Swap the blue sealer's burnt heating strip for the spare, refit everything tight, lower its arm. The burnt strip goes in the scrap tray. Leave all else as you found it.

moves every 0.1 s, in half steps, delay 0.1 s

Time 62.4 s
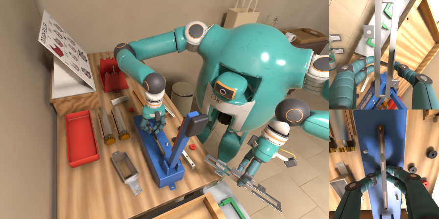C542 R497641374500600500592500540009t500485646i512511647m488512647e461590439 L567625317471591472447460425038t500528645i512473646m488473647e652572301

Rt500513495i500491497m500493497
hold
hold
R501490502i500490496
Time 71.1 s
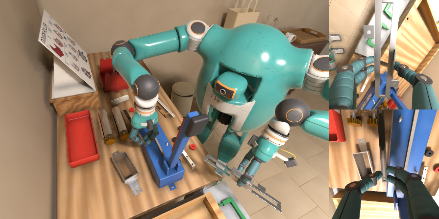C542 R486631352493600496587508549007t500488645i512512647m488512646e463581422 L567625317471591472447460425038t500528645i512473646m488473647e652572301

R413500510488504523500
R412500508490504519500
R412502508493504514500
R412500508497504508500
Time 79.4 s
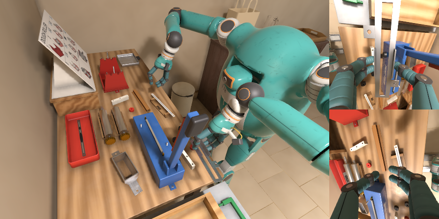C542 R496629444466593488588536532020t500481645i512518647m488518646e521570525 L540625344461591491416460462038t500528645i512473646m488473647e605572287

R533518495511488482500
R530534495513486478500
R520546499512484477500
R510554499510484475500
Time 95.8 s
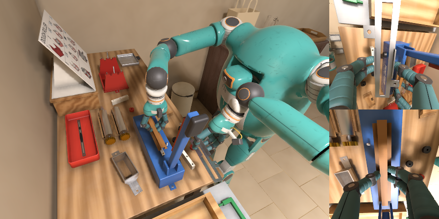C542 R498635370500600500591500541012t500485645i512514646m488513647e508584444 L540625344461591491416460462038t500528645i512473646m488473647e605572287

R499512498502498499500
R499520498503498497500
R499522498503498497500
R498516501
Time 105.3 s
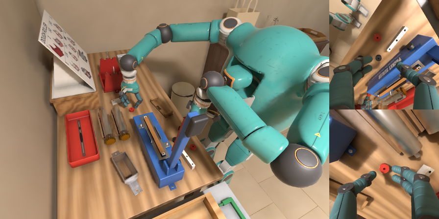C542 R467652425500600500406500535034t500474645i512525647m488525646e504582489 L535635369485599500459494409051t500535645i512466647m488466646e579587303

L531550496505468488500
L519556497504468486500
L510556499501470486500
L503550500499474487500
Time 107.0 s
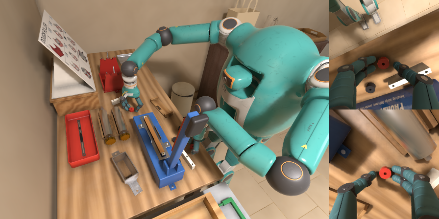C542 R467659425500600500406500535034t500474645i512525647m488525646e504586488 L542659368500600500494500400036t500527645i512474647m488474646e583600306

Li500501500
Rt500504500i500496500m500496500 Lt500496499i500504499m500504499
Rt500505500i500495500 Lt500496500i500505500m500504500
Rt500505500i500495500m500495500 Lm500504500
Rt500505500i500495500m500495500 Lt500497501i500504501m500504501
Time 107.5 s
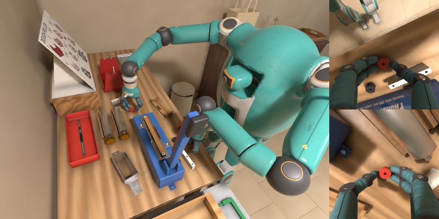C542 R467659425500600500406500535027t500478645i512521647m488522646e504586488 L542659368500600500494500400028t500523645i512479646m488478646e583600306

Rt500505500i500495500m500496500 Lt500497500i500505500m500504500
Rt500505500i500495500m500495500 Lt500496500i500505500m500505500
Rt500499500i500500499m500495500 Lt500496500i500506500m500505500
Rt500501499i500498499m500499500 Lt500501500i500501500m500505500
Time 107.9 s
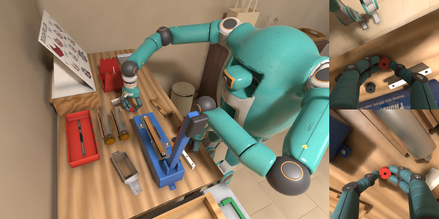C542 R467659425500600500406500535020t500481646i512519647m488518647e504586488 L542659368500600500494500400021t500520645i512482647m488482646e583600306

Rt500510496i500493497m500495498 Li500500499m500505500
Rt500518493i500487496m500491496 Lm500505500
Rm500490496 Lm500502500
Ri500487496 Lt500493498i500506498m500503498
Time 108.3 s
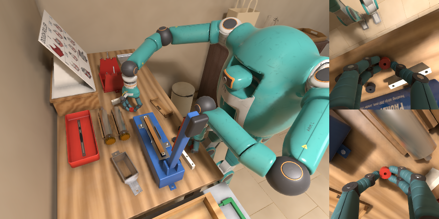C542 R467659425500600500406500535017t500483645i512519646m488516646e504586488 L542659368500600500494500400020t500522645i512483646m488487647e583600306

Ri500486496 Lt500488496i500509497m500506497
Ri500486495 Lt500490497i500508498
Lt500489496i500509497m500507497
Lt500487495i500511496m500509496
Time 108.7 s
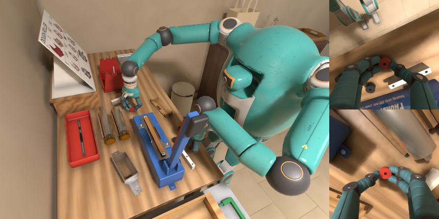C542 R467659425500600500406500535016t500484645i512519647m488516646e504586488 L542659368500600500494500400017t500520645i512484646m488487646e583600306

R500498500 L500498500t500486495i500512496m500510496
R500488500 L500488500
R500474500500498500500 L500474500m500509497
R500458500497486505500 L500456500500492500500t500487495
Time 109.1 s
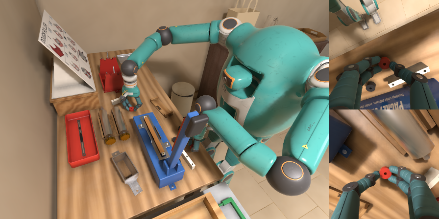C542 R467657425500600500406500535016t500484645i512519647m488516646e504585488 L542657368500600500494500400016t500519645i512484646m488488646e583600306

R502446499494474511500 L500438500500484500500
R503440500495466512500 L496420498500480500500
R502438499495464512500 L486412496500476500500
R503438492496466511500 L465420488500474500500
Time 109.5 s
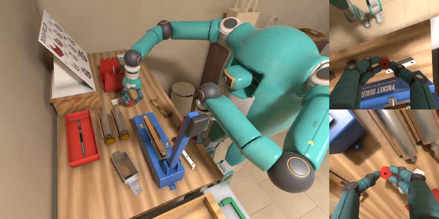C542 R467645425492600496401493515016t500484645i512519647m488516646e505579493 L541642368499600500506500400016t500519645i512484646m488488646e580594305

R507440481498466510500 L443434481500474500500
R514448467501464510500 L424456474500474500500i500513495
R517458456502464509500 L413478470500474500500
R519470446502464506500 L410494470500476500500t500486495m500510496
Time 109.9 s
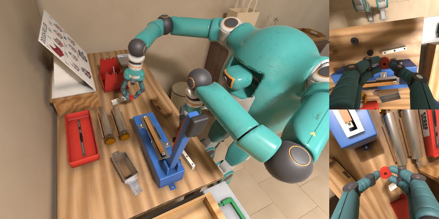C542 R469633419486599492402485488016t500484645i512519647m488516646e504573495 L527630363500600500526500404016t500519645i512484646m488488646e575586306

R521482439505462503500 L414504471500476500500t500484494i500515494m500512495
R523492435507462499500 L432514477500480500500t500482492i500517493m500513494
R523498435509464498500 L454516484498486501500t500481492m500514494
R521500436509464495500 L476512491t500484493i500515494m500511495
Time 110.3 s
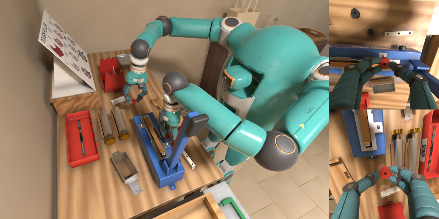C542 R474629406487599492409485460016t500484645i512519647m488516646e502572484 L511631358501600500542500409015t500519645i512484646m488488646e569584312

R523500438508466493500 L493504498500498503500t500487496i500513496m500508497
R521502439509466492500
R520506440511466491500 Lt500487495i500513495
R518510447508468491500
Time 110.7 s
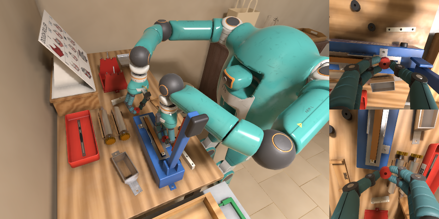C542 R479630392494600496423493437016t500484645i512519647m488516646e501572469 L509632357500600500544500410016t500520645i512484647m488488646e568584313

R514516458505474490500
R508512479503486495500 L501500502
R503504495502496499500
hold
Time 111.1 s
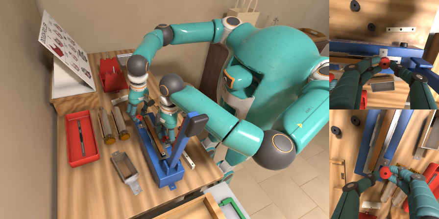C542 R482632385500600500433500425016t500484645i512519647m488516646e502573457 L509632357500600500543500410016t500520645i512485646m488488646e568584313

Rt500513495i500485495
R500500500500500500500
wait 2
R502508496 L504508505
R506516492 L509516508
R509520489 L511520509
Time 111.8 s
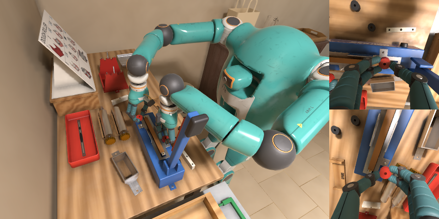C542 R482633384500600500433500425016t500483645i512518647m488516646e503573456 L509633358500600500544500410016t500520645i512485646m488488646e569584313

R508518491 L509516508
R505512496 L507512508
R502508499 L503510503
R500508500 L500508500
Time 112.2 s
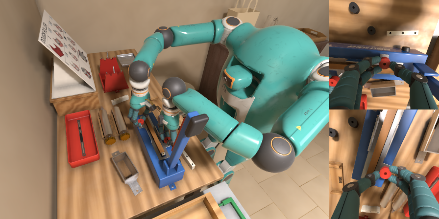C542 R483637383500600500433500425016t500483645i512518647m488516646e503576455 L511637359500600500543500410016t500520645i512485646m488488646e569587313

R500510500 L499508498
R500510500 L500510500
R500510500 L500510500
R500508500 L500508500
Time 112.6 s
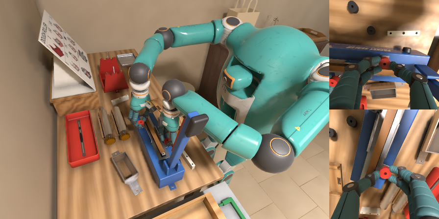C542 R483638383500600500433500425016t500483645i512518647m488516646e503576455 L511639359500600500544500410016t500520645i512485646m488488646e570588313

R500508500 L500508500
R500506500t500515494i500485494 L500506500
R500504500t500514494i500486495
Rt500516493i500485494m500491496 Lm500507498
